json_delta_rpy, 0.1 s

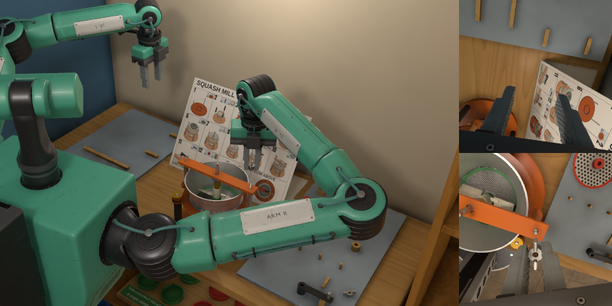R 463 -289 277, 0 0 -100, 37 -93 0, 15. L 656 117 322, 1 1 -100, 99 -14 1, 47. Base. Camera -575 -683 1108, 74 33 -58, 42 -91 3

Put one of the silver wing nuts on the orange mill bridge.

{"right": {"position": {"x": -0.1, "y": -0.2, "z": -4.5}, "grip": 0.00}}
